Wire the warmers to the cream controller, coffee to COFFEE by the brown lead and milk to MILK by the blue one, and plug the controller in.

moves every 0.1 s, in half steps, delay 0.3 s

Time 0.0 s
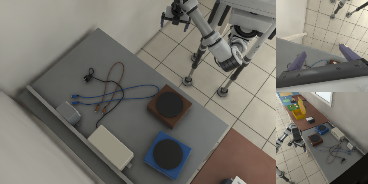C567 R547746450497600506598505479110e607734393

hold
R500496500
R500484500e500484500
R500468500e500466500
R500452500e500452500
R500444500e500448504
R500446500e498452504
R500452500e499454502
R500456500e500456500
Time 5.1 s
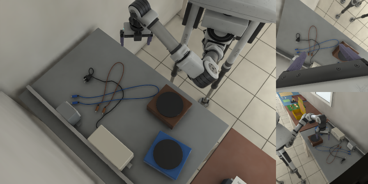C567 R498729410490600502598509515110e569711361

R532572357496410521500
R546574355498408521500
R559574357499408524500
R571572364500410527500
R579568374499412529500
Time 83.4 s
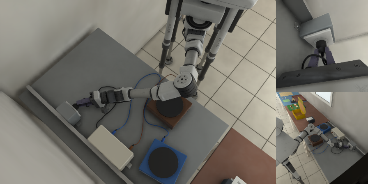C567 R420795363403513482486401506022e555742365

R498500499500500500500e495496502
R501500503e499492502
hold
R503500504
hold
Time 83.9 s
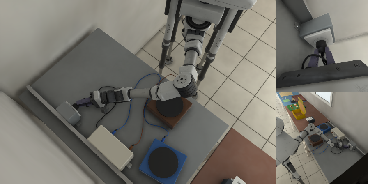C567 R420795363403513482486401506022e555741365

R503500504
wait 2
R506500505
R508500506500502500500
R511500510
R513500511
R516498512500504500500
R517498515
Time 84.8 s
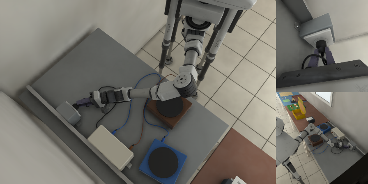C567 R420795363403513482486401507022e555741365

hold
hold
R513500513
hold
hold
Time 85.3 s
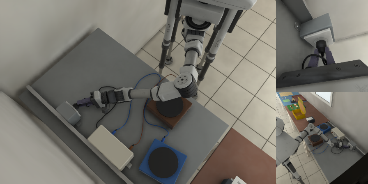C567 R421794363402512482486401507022e556741365

R504500511500494500500
R504500513500490500500
R510500516500492500500
R513500518500498500500
R513500513
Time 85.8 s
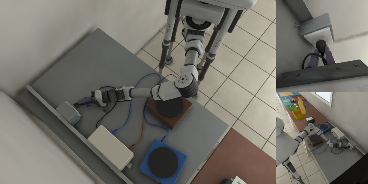C567 R422794364403512478486401507022e555739365

R512500513
hold
R503498504
hold
hold
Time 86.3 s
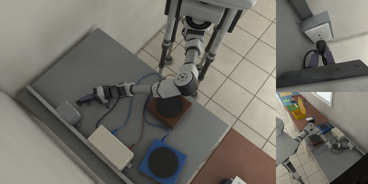C567 R425794368403512477486401506022e556738365

hold
R496502496e495498502
R492502489499500502500e493502501
R488502488e493504501
R491502487e496506500
R492500489e496506500
R490498488
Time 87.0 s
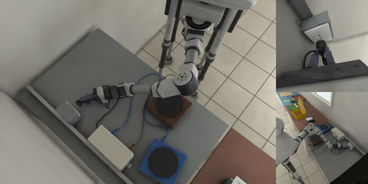C567 R424794367403511477487401507022e554738366

R490500488
R490500488
R489500486
R486500484
R486500484
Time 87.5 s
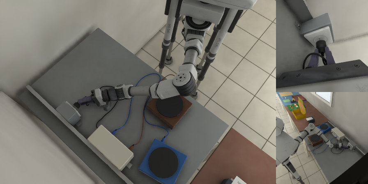C567 R422794365403511477487401507022e554739366

R487500485
R487500485500498500500
hold
hold
R487500485
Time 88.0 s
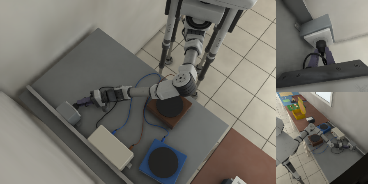C567 R420794363403511478487401507022e554741365

R485500481500496500500
R482500478
R479500474500494500500
R478500471
R477500471
hold
R480498472
hold
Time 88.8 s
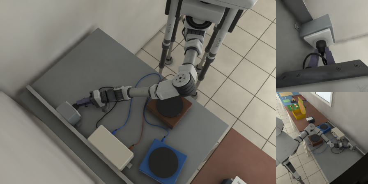C567 R420795363403512478486401507022e553741366

hold
R492500489500496500500
R500500500500500500500
R501500503
hold
hold
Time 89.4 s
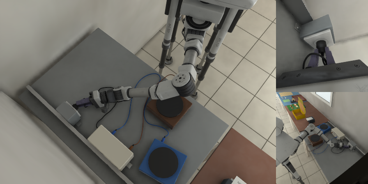C567 R420795362403512478486401507022e553741365

hold
hold
R502500501500500500512
hold
hold
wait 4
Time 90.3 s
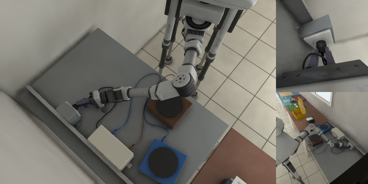C567 R420795362403512478486401507027e553741365

hold
R509498504e504488502
R528494512
R547492517
R561490521
R566488524
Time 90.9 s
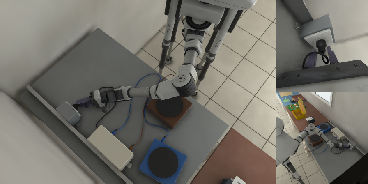C567 R421794363403512478486401508034e554740365

R567486527499500497500e563484494
R561476526496500491500e560468501
R551464523490500479500e547436514
R537454521485500472500e526400533
R528448516483500467500e508380551
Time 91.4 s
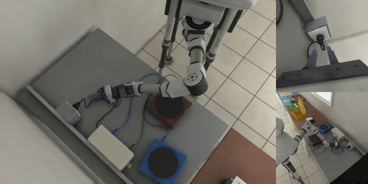C567 R438791369404514478484402508034e568733364

R523450512483500467500e510396552
R521448512483500467500e528436534
R522452513485500468500e538474514
R521454512485500468500e538490505
R519460512487500473500e528494503
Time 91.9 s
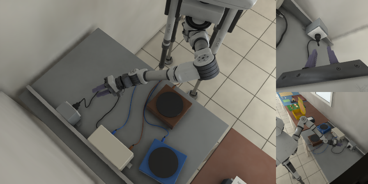C567 R445780373409533475461410521034e572713373

R513472509490502479500e517498502
R509484504493502487500e509498500
R504494500496500494500e503502499
hold
hold
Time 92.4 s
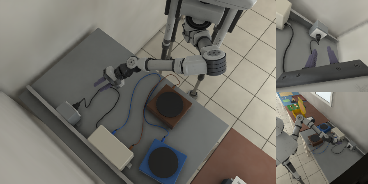C567 R449770376418550470443424530034e580709375

hold
hold
hold
hold
hold
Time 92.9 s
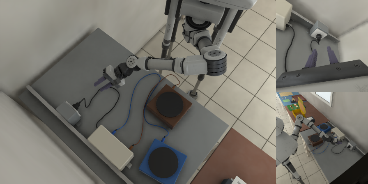C567 R450770376419551470441425531034e580709375

hold
hold
hold
hold
hold
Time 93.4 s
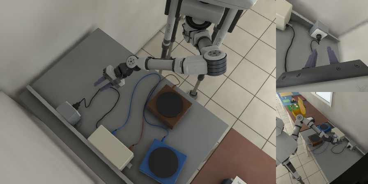C567 R450770376419551470441425531034e580709375

done
